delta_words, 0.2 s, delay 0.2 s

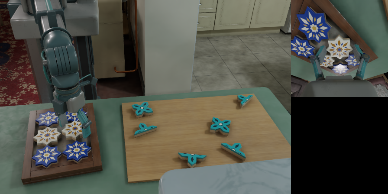R -210 593 662, 0 100 0, 85 0 -53, 78. Camera 637, 0 59 81, 100 0 0

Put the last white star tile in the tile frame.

R down 8 close 10
